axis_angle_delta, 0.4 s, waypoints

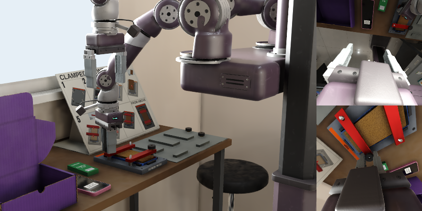R 461 121 51, 0 0 -100, -95 31 0, 25. L 310 270 303, 0 0 -100, 0 -100 0, 94. Base. Camera -544 1087 497, 62 -75 -22, -77 -64 0

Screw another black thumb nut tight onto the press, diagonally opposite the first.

right position: 0.0 0.1 0.0; rotation: -0.01 0.01 -1.00 8.8; gripper: 1.5
left position: 0.0 0.0 0.0; rotation: 0.80 0.60 0.03 0.1
base: 0.0 0.0 0.0
